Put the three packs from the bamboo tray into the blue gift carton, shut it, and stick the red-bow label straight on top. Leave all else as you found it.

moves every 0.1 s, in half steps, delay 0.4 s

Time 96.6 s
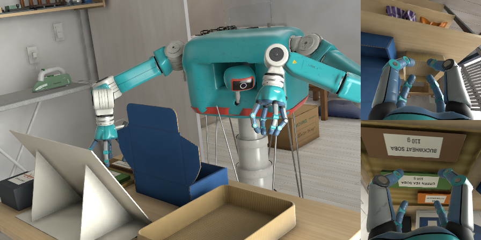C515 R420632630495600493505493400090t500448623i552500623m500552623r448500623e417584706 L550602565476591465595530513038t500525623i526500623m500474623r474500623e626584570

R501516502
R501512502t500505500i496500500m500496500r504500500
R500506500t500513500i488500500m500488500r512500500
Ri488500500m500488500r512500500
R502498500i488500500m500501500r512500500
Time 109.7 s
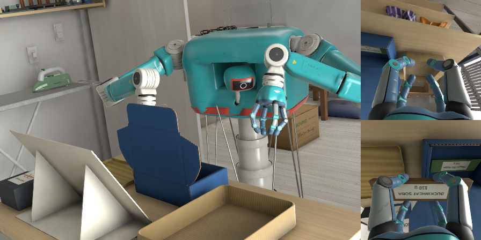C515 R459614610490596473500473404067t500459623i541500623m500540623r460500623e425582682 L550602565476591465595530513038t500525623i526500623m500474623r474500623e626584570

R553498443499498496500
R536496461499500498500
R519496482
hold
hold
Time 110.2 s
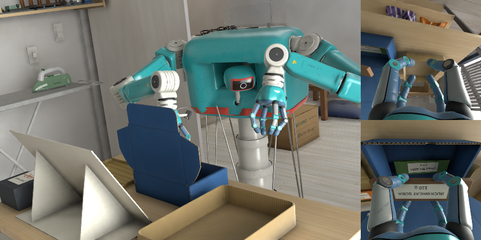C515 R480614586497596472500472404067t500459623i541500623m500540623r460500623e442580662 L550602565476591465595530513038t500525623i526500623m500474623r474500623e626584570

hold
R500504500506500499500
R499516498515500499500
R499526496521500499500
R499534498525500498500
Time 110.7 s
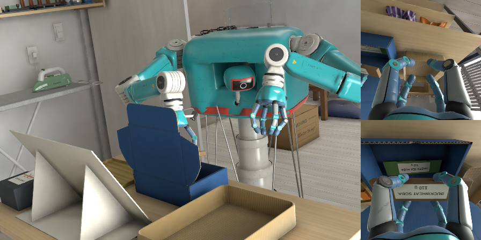C515 R483614582498596472499472404067t500459623i541500623m500540623r460500623e447579657 L550602565476591465595530513038t500525623i526500623m500474623r474500623e626584570

R498540500523500499500
R498544500516498500500
R500548500513498499500
R500550500511500498500
R500544500506500499500
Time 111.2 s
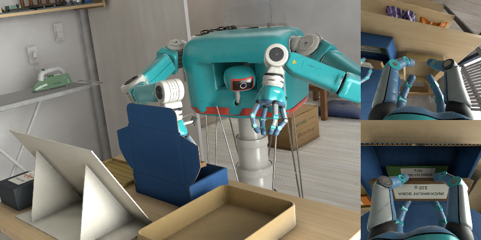C515 R482622582499599489499489401067t500459623i541500623m500540623r460500623e453579654 L550602565476591465595530513038t500525623i526500623m500474623r474500623e626584570

R501534502504500501500
R501524502
R502516500t500515497i477500494m500477494r523500494
R502506500t500505499i492500499m500492499r508500499
R500500502t500499500i501500500m500501500r499500500
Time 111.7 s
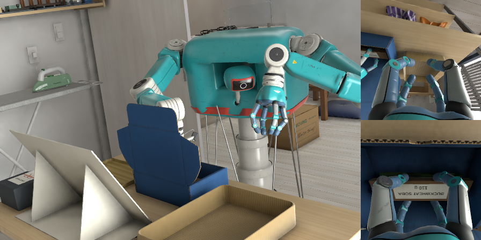C515 R482636581500600499500499400067t500459623i541500623m500540623r460500623e460582651 L550602565476591465595530513038t500525623i526500623m500474623r474500623e626584570

R500498502t500498500i502500500m500502500r498500500
Rt500497500i503500500m500503500r497500500
Rt500496500i503500500m500504500r496500500
Rt500494500i506500500m500507500r493500500
Ri506500500r495500500
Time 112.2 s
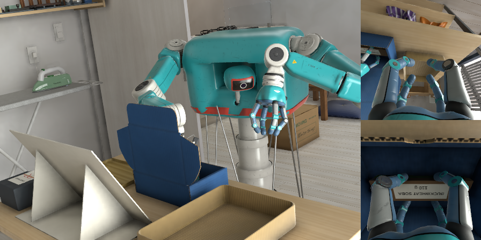C515 R482639581500600500499500400072t500457623i543500623m500542623r458500623e462584651 L550602565476591465595530513038t500525623i526500623m500474623r474500623e626584570

Rt500498500i503500500m500503500r497500500
hold
hold
hold
R503468503494500501500
R505436505489500502500
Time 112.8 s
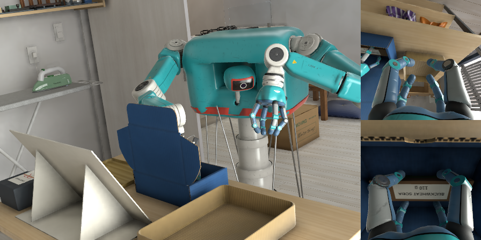C515 R482639581500600500499500400084t500451623i549500623m500549623r451500623e462584651 L550602565476591465595530513038t500525623i526500623m500474623r474500623e626584570

R502416511485502501500e454476514
R496410518484500500500t500498500i502500500m500502500r498500500e446472518
R473430537485500503500
R449460558488500505500r498500500
R435482567492500506500
R430490570492500506500
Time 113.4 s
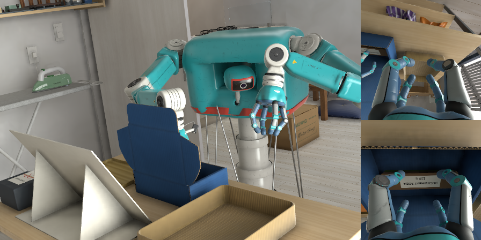C515 R483625583499600491499491400084t500451623i549500623m500549623r451500623e456581653 L550602565476591465595530513038t500525623i526500623m500474623r474500623e626584570

R429494572494500507500
R429496572494500507500
R429496572492502506500
R430496570492502506500
R428496567494500507500
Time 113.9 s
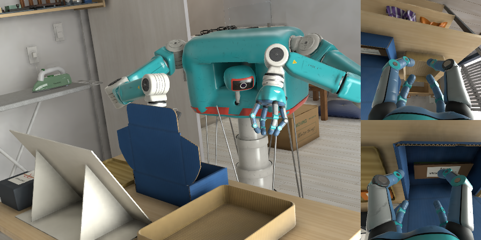C515 R467617599494598480500480402088t500449623i551500623m500551623r449500623e436581668 L550602565476591465595530513038t500525623i526500623m500474623r474500623e626584570

R424498560494500507500
R416504540494500507500
R412512516496500507500
R418520480
R429524454499500504500
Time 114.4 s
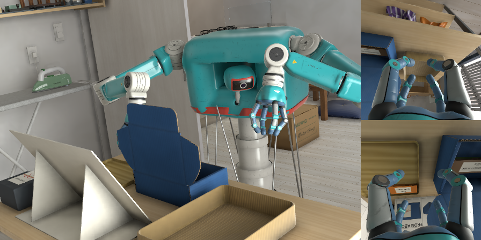C515 R447617618487596474501474403088t500449623i551500623m500551623r449500623e421582691 L550602565476591465595530513038t500525623i526500623m500474623r474500623e626584570

R446520452
R459514464
R480506481
R495500497
R500496502500500502500
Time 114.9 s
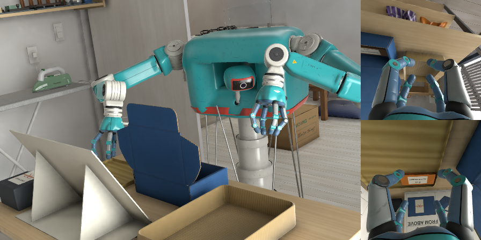C515 R425622615483594472502472404088t500449623i551500623m500551623r449500623e417581701 L550602565476591465595530513038t500525623i526500623m500474623r474500623e626584570

R501496502
R502498500
R499506498505500495500
R495514495513500491500
R492522490522500487500
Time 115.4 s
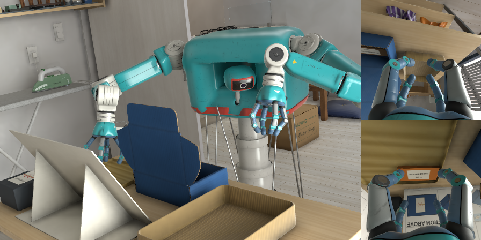C515 R421623611482594471503471404088t500449623i551500623m500551623r449500623e418581698 L550602565476591465595530513038t500525623i526500623m500474623r474500623e626584570

R488530489528500484500
R486534488529500482500
R488534489524500485500
R495530495516500492500
R498526500507500496500
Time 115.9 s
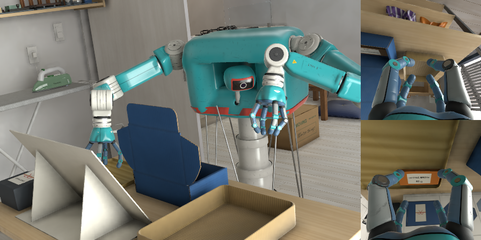C515 R419628610490598484501484401088t500449623i551500623m500551623r449500623e420581692 L550602565476591465595530513038t500525623i526500623m500474623r474500623e626584570

R500522502
R501520502
R501512502
R503504503
R506498508
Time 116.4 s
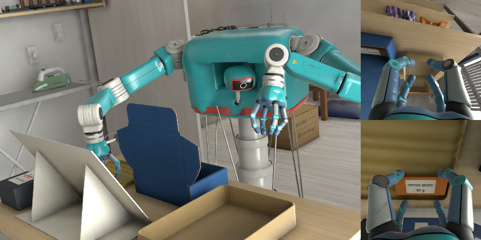C515 R417637608500600500500500400088t500449623i551500623m500551623r449500623e427582680 L550602565476591465595530513038t500525623i526500623m500474623r474500623e626584570

R508498510
R505500505
R501502502
R502504500
R500504500
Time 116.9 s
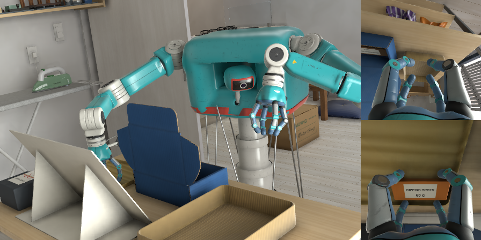C515 R418640608500600499500499400088t500449623i551500623m500551623r449500623e427584681 L550602565476591465595530513038t500525623i526500623m500474623r474500623e626584570

R500502500
hold
hold
Rt500505500i496500500m500496500r504500500
Rt500513500i488500500m500488500r512500500
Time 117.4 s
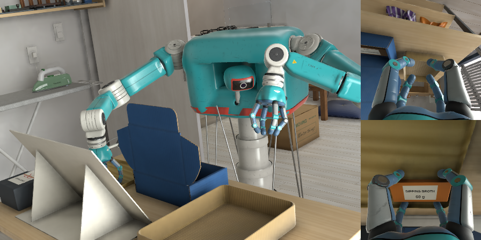C515 R418642609500600500500500400088t500449623i551500623m500551623r449500623e427585681 L550602565476591465595530513038t500525623i526500623m500474623r474500623e626584570

Ri488500500m500488500r512500500
Rt500510500i489500500m500489500r512500500
Rt500503499i494500499m500493499r507500499
Rt500512497i482500496m500482496r519500496
Rt500520494i471500491m500471491r530500491
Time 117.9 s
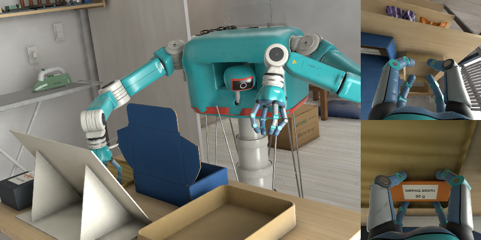C515 R418642609500600499500499400079t500454623i547500623m500547623r453500623e427585681 L550602565476591465595530513038t500525623i526500623m500474623r474500623e626584570

Ri471500491m500471491r530500491
Ri472500492
Rt500519495
hold
hold
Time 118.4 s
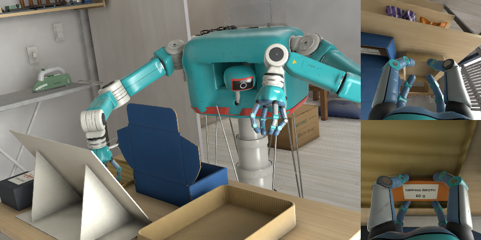C515 R418642609500600499500499400067t500460622i541500623m500541623r459500623e427585681 L550602565476591465595530513038t500525623i526500623m500474623r474500623e626584570

R501474502
R503450503e486474505
R510440509496500501500
R520442519490502500500
R535438535480502499500
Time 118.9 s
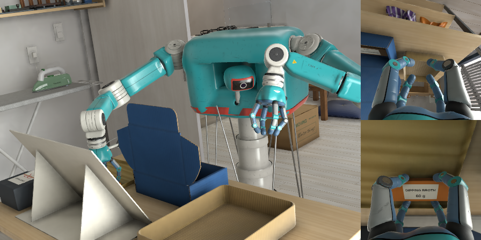C515 R418641609500600500500500400067t500460622i540500623m500541623r459500623e427585681 L550602565476591465595530513038t500525623i526500623m500474623r474500623e626584570

R550434547471500499500
R567434547469500499500
R576440535473500500500
R584454510480500499500
R590468485486500499500
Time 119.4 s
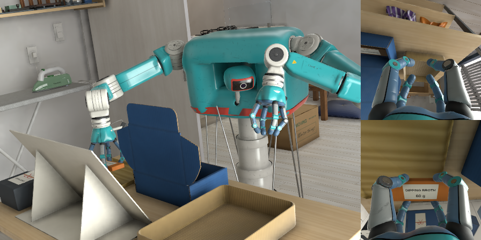C515 R424626614499599488499488401067t500460622i540500623m500541623r459500623e421580690 L550602565476591465595530513038t500525623i526500623m500474623r474500623e626584570

R591480462
R588490449500500498500
R586496442502500499500
R580498439502500500500
R576498434502500500500
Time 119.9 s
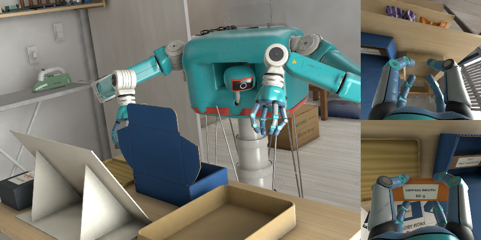C515 R447613617500595468499468405067t500460622i540500623m500541623r459500623e417581699 L550602565476591465595530513038t500525623i526500623m500474623r474500623e626584570

R573498429504500501500
R569498426
R565500425500500502500
R552500438500500502500
R537498457500500502500
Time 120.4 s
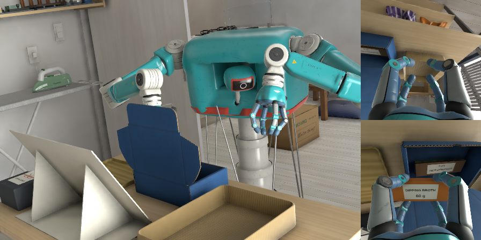C515 R469613599500596471499471404067t500460622i540500623m500541623r459500623e429582676 L550602565476591465595530513038t500525623i526500623m500474623r474500623e626584570

R520496478
hold
hold
hold
R500506500506500499500i473499492m499472492r529499491
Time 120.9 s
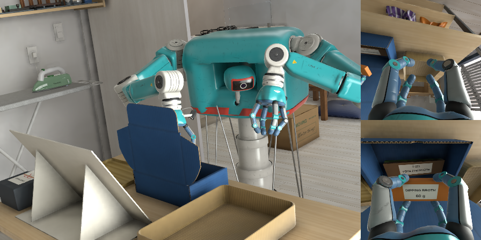C515 R483614582499596472499472404067t500460622i540500623m500541623r459500623e446579658 L550602565476591465595530513038t500525623i526500623m500474623r474500623e626584570

R499514498515500499500i473499492m499472492r529499491
R499522496521500499500i472499492m499472492r529499491
R499530498525500500500i472499492m499472492r529499491
R498534500523498499500i472499492m499472492r529499491
R499536498518498500500i472498492m499472492r529498491
